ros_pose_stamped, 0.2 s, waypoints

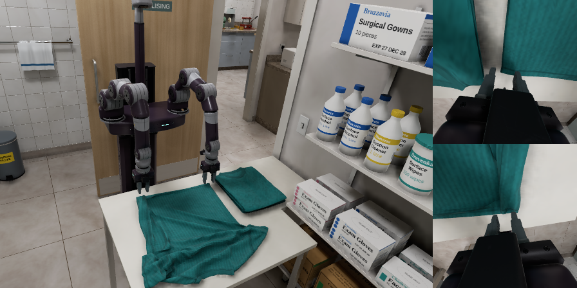R 388 -133 855, -4 0 -100, 0 -100 0, 28. L 418 229 836, -1 0 -100, -14 -99 0, 40. Base. Camera 1556 -493 1815, -73 48 -48, 50 86 10
right_pose: {position: {x: 0.3882, y: -0.1327, z: 0.8552}, orientation: {x: 1.000, y: 0.000, z: -0.020, w: 0.000}}
right_gripper: {position: 0.0279}
left_pose: {position: {x: 0.4182, y: 0.2287, z: 0.8361}, orientation: {x: -0.998, y: 0.069, z: 0.003, w: 0.001}}
left_gripper: {position: 0.0401}
base: {forward: 0.0000, left: 0.0000, turn_left: 0.000}

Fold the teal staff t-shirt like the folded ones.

right_pose: {position: {x: 0.3926, y: -0.1316, z: 0.8457}, orientation: {x: 1.000, y: 0.000, z: -0.018, w: 0.000}}
left_pose: {position: {x: 0.4180, y: 0.2295, z: 0.8296}, orientation: {x: -0.998, y: 0.070, z: 0.003, w: 0.001}}
base: {forward: 0.0001, left: 0.0000, turn_left: 0.000}
